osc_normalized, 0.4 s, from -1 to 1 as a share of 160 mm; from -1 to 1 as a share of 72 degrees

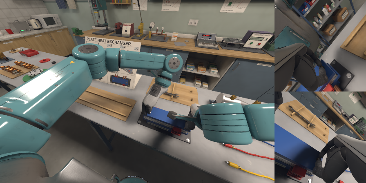R 422 -94 77, 0 0 -100, 98 -20 0, 2, tips 17 34 106, 18 58 108, 7 45 63. L 420 74 76, -1 0 -100, 97 -22 -1, 2, tips 19 -34 106, 18 -58 108, 7 -45 63. Base. Head 22 44. Camera 172 31 438, 67 27 -69, 38 -93 0

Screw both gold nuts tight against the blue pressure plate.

[0.000, 0.000, 0.000, 0.004, -0.002, 0.031, 1.00, -0.002, -0.043, 0.020, -0.007, 0.049, 0.027, 0.000, 0.000, 0.000, 0.002, -0.003, 0.000, -0.002, 0.001, 0.031, 0.99, -0.001, 0.044, 0.022, -0.008, -0.041, 0.021, 0.000, 0.000, 0.000, 0.000, 0.000, 0.000, 0.000, 0.000]
